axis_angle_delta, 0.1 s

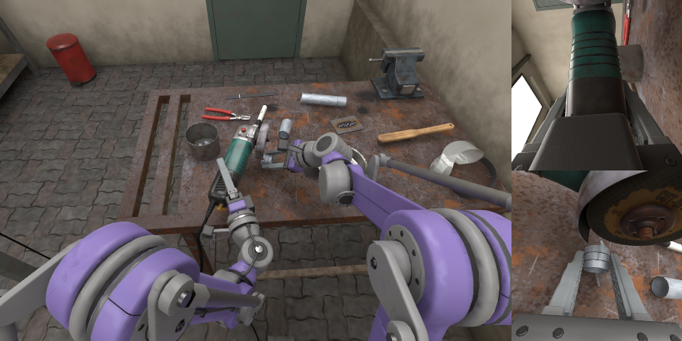R 543 -78 25, 48 56 -67, 88 -32 36, 35. L 456 54 101, 95 29 5, 5 0 -100, 59. Camera 34 -5 665, 59 -4 -80, -7 -100 0

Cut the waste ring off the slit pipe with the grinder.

right position: -0.1 0.0 0.1; rotation: 0.07 1.00 0.00 0.5; gripper: 0.0
left position: -0.1 0.0 0.3; rotation: -0.61 -0.80 -0.01 1.5; gripper: 5.0
